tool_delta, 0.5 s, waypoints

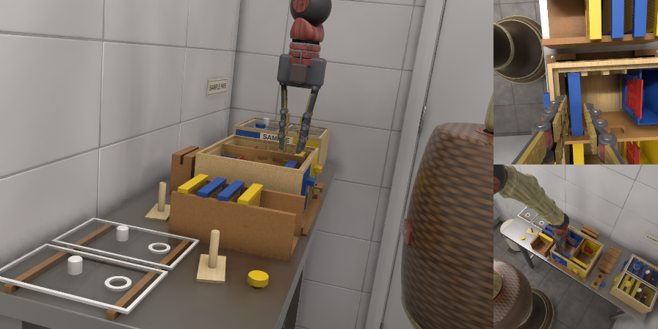R 117 182 998, 0 100 0, -96 0 27, 24. Base. Camera 349, 3 24 97, 99 -11 0

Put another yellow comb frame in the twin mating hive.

R598524496500500500500
